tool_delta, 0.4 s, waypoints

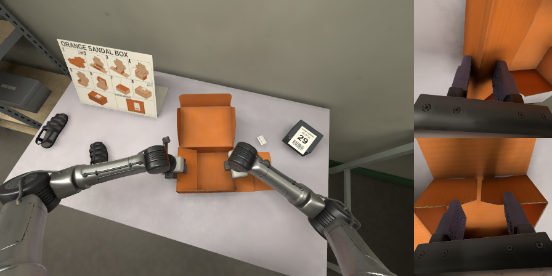R 111 710 144, -1 100 -1, 16 0 -99, 57. L -109 719 143, 29 96 1, 96 -29 2, 33. Base. Head 0 69. Camera 804, 0 93 36, 100 0 0

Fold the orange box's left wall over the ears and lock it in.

R500502505500500500501 L499496516524499500499 B500500500 E499500
